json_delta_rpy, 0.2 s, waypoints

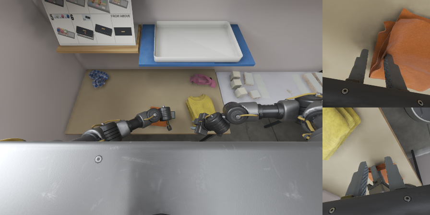R 341 -194 911, 26 26 -93, -93 34 -16, 30. L 449 -46 787, 33 -12 -94, 2 99 -12, 28. Base. Head 0 64. Camera 112 0 1617, 44 0 -90, 0 -100 0

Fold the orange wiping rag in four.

{"right": {"position": {"x": 0.2, "y": -0.4, "z": 0.3}, "rotation": {"roll": -0.1, "pitch": -0.2, "yaw": 0.8}}, "left": {"position": {"x": 0.0, "y": -13.1, "z": 0.4}, "rotation": {"roll": 0.8, "pitch": 0.0, "yaw": 0.5}}, "head": {"pan": 0.0, "tilt": -0.1}}
